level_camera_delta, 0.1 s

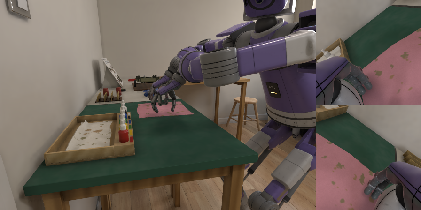R 0 234 963, -3 100 0, -99 -3 -12, 58, tips 15 10 125, 24 83 126, 6 83 125, -10 40 66. L 24 232 772, -3 100 0, 99 3 12, 58, tips 15 -11 125, 24 -83 125, 6 -83 126, -10 -40 66. Base. Camera 259, -1 26 96, 100 3 0

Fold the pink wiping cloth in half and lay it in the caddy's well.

R500511500500500500499t500499500i500500500m500500500r500501501 L500512500500500500500t500500500i500500500m500500500r500500500
